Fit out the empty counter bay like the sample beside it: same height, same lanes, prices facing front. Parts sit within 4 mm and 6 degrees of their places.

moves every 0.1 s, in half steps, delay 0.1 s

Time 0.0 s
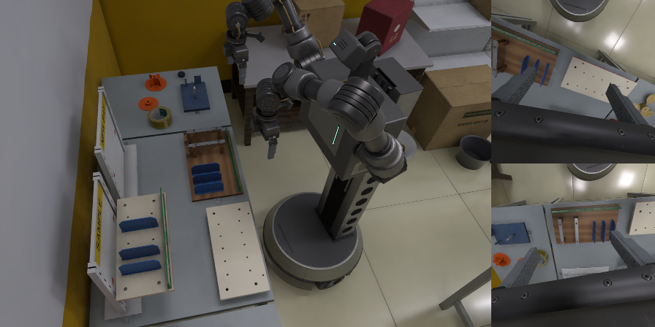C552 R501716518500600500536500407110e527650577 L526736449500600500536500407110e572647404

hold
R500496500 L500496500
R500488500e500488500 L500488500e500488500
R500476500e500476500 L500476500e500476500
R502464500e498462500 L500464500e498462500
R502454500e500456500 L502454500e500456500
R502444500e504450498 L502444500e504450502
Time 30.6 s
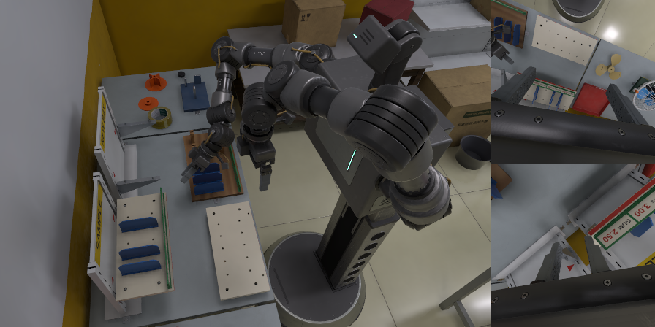C552 R457779443436565459507452413036e494708534 L515687385500600500533500406110e560599339

R601514476458512505500
R599518470458514507500
R595524466460514507500
R593528460460514507500
R589530456460514507500
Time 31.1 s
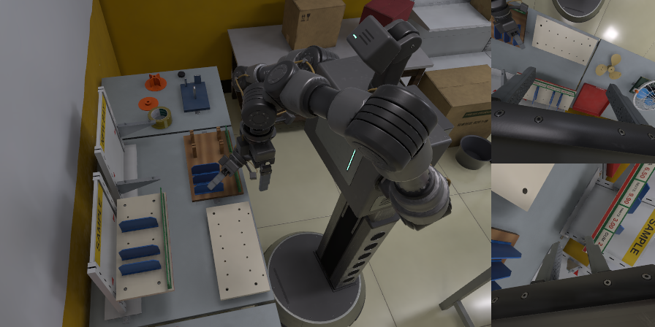C552 R481783436430548447501426433036e513736533 L515687385500600500533500406110e560599339

R589530452458514505500e611598451
R587530452460514505500e627588457
R589530452460514505500e639578457
R589530452460514505500e631566449
R589528452460512505500e627552445
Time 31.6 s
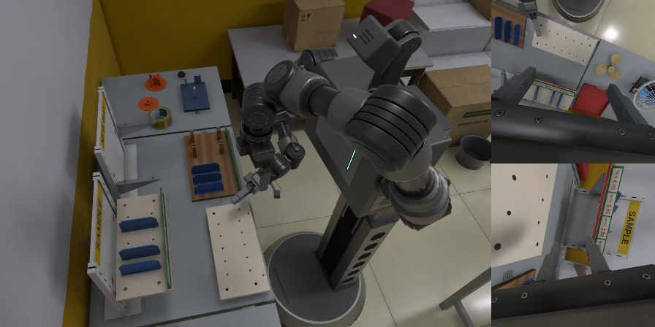C552 R504791423421524443498407464036e546762520 L515687385500600500533500406110e560599339

R587530452460512505500e627542439
R585534454460512505500e632532433
R583540454460512503500e622526419
R571556460468510503500
R547572467480506502500
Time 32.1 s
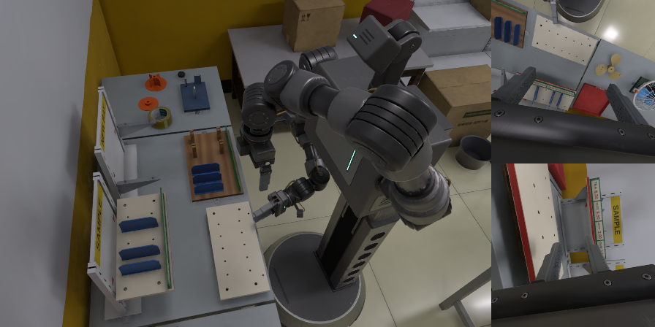C552 R523799413416504446499400494036e571769507 L515687385500600500533500406110e560599339

R523584475e556506421
R508584484e542502429
R504564492500500498500e527502449
R502532496
hold
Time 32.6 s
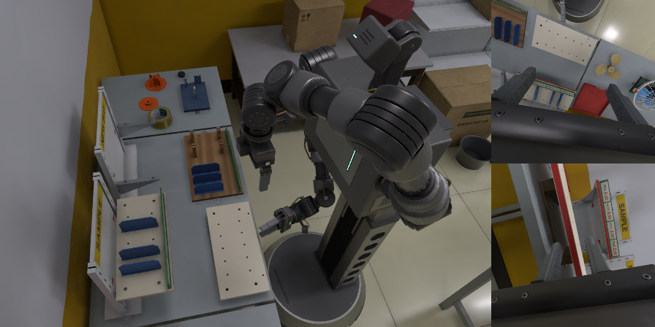C552 R527816408415500448500400500036e584771487 L515687385500600500533500406110e560599339

hold
hold
R482500488
R463500477
R445500467
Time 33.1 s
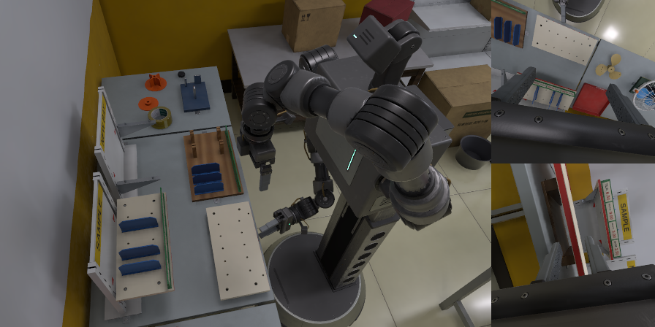C552 R524816406415500448500400500036e582771486 L515687385500600500533500406110e560599339

R445500465
R453500471
R469500479
R484500490
hold
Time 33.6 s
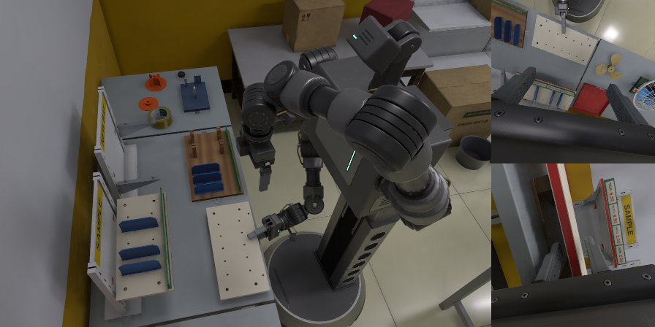C552 R515816400415500448500400500036e577772482 L515687385500600500533500406110e560599339

R500500500
hold
R500500500500500500464
hold
hold
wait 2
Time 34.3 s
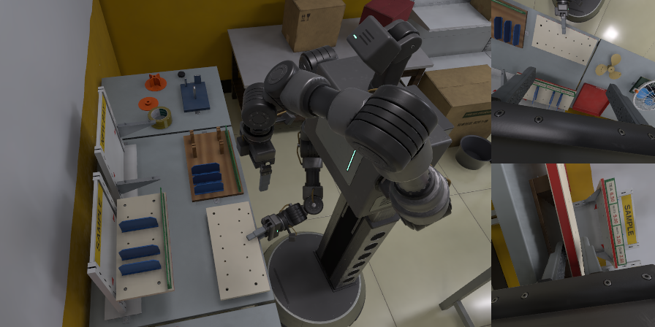C552 R515816400415500448500400500012e576772481 L515687385500600500533500406110e560599339

hold
R500492500
R500474500
R500446500e483500538
R500416500
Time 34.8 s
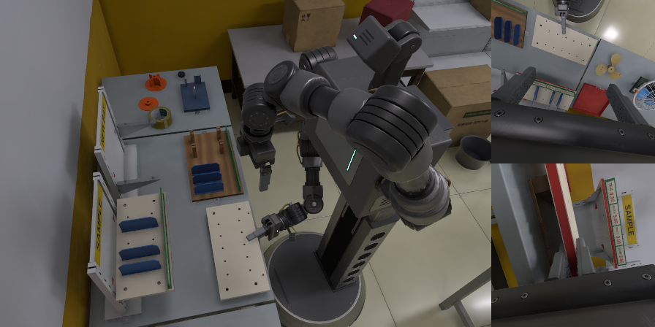C552 R515813400415502448498400499012e575772485 L515687385500600500533500406110e560599339

R496398510
R487394524
R475410551
R460438581e456482591
R448462603
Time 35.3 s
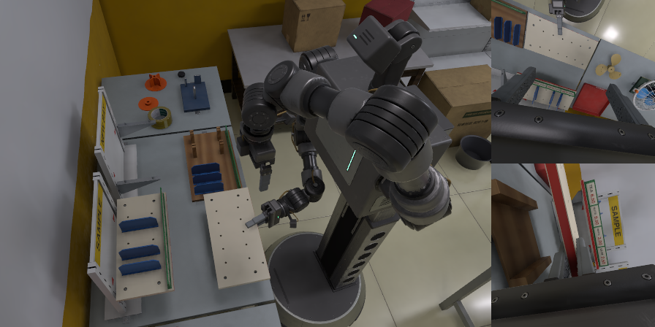C552 R512792406415502448498400499012e569770503 L515687385500600500533500406110e560599339

R445474611
R445478611498500504500
R447480611e458454595
R447478609e456450591
R445478611e458444587
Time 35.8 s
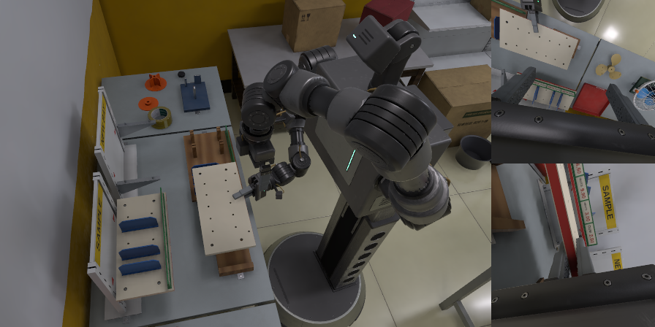C552 R499787433415501447499400499012e558760527 L515687385500600500533500406110e560599339

R445480611e464440583
R445480611e466436577
R447478611e468434571
R447478609e470432565
R445478611e471432559
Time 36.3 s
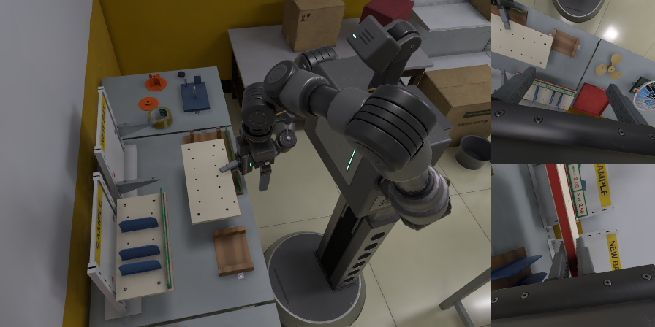C552 R486782460415501447499400500012e549744547 L515687385500600500533500406110e560599339

R447480609e473434553
R445480611500500504500e475434547
R445478609e477438539
R434480598e477450527
R420484578e472468513
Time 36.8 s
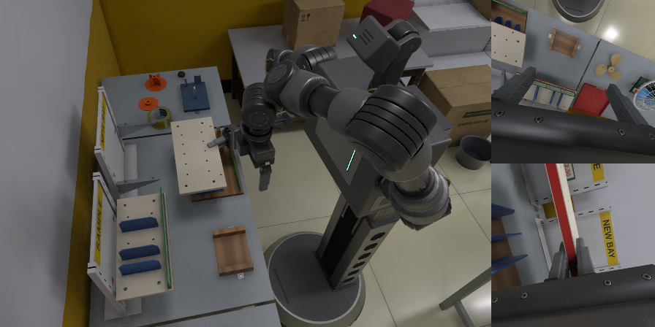C552 R473778486415501447499400500012e543727558 L515687385500600500533500406110e560598339

R403490548e468490497
R394496519e464510481
R390498497e459524471
R390500487498502502500e457530463
R390500483e455534457
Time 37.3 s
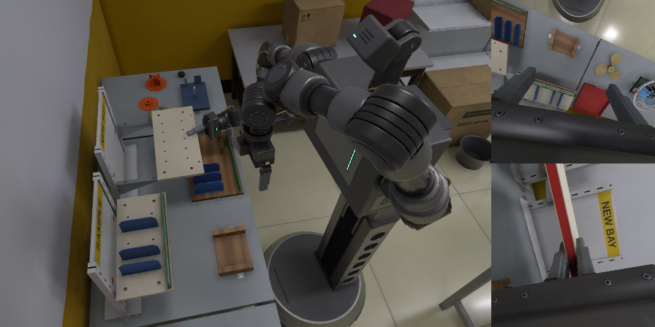C552 R448777494415501447500400499012e534728555 L515687385500600500533500406110e560599339

R392502483e453536451
R398502482e453534449
R414502484e457530453
R432502486
R448504487
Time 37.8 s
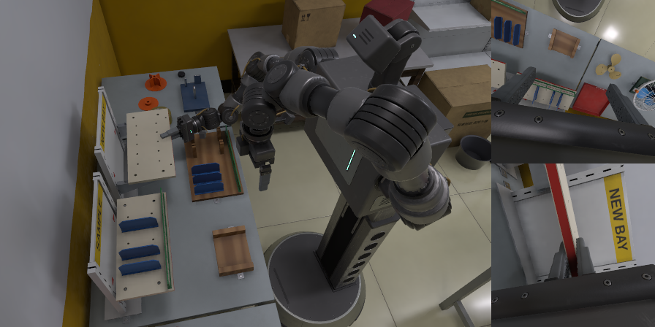C552 R426779491415501447499400500012e525733546 L515687385500600500533500406110e560598339

R466502489
R484500492
hold
hold
R502496500498500504500
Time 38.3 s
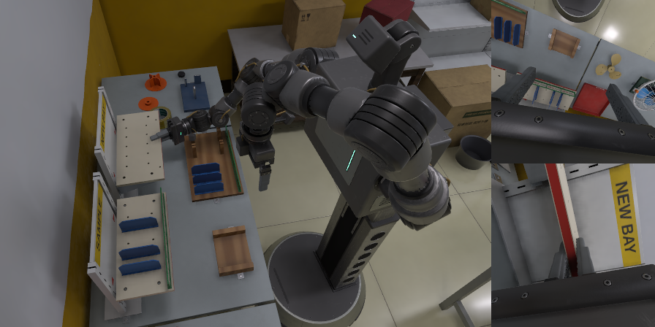C552 R418780489415501448499400500012e521736541 L515687385500600500533500406110e560599339

hold
hold
hold
R502496498498500504500
hold
R500500498
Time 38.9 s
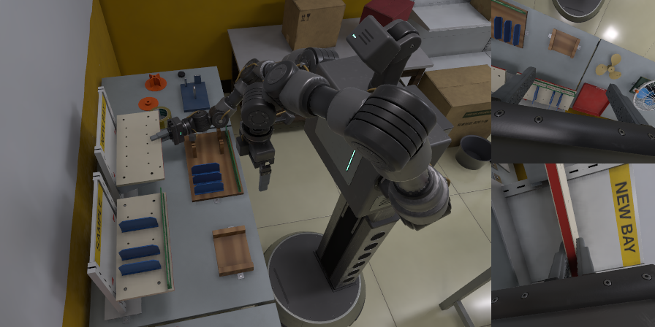C552 R418780489415500447500400500012e521736540 L515687385500600500533500406110e560599339

R500504498
R500508498
R502508498498502504500
R502508500
R502508500
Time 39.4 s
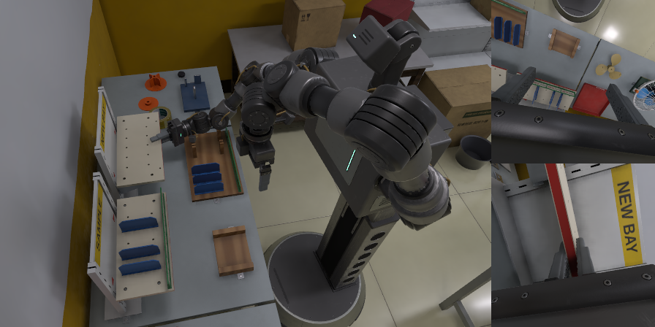C552 R418782489415499448501400500012e521738538 L515687385500600500533500406110e560599339

R500508500500500502500
R502508498
hold
hold
R502500500500500500524
